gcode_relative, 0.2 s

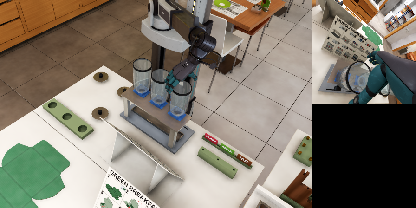R 573 530 1166, -18 -5 -98, 93 -34 -15, 93, tips 15 -23 116, 21 121 108, 4 118 115, -13 116 113, -29 113 90. Base. Camera 1425 1010 2067, -55 -40 -73, -64 77 6

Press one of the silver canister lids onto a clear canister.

G91 G1 X-0.1 Y0.2 Z6.9
M100 (thumb) 0.9 0.3 -0.7
M100 (index) 0.0 -0.9 0.8
M100 (ring) 0.0 2.3 -1.4
